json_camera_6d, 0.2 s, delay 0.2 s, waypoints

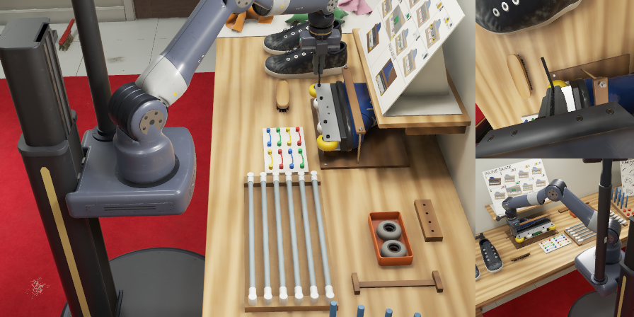R 237 -263 1929, 3 76 65, 100 -5 2, 4. Base. Camera 1144, -4 -77 -63
{"arm": {"position": [0.237, -0.263, 1.929], "rotation": [-0.052, -0.644, 0.763, 0.998, -0.054, 0.023], "gripper": 0.004}, "base": [0.000, 0.000, 0.000]}

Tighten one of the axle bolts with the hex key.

{"arm": {"position": [0.241, -0.262, 1.930], "rotation": [0.122, -0.643, 0.756, 0.992, 0.057, -0.112], "gripper": 0.000}, "base": [0.000, 0.000, -0.001]}
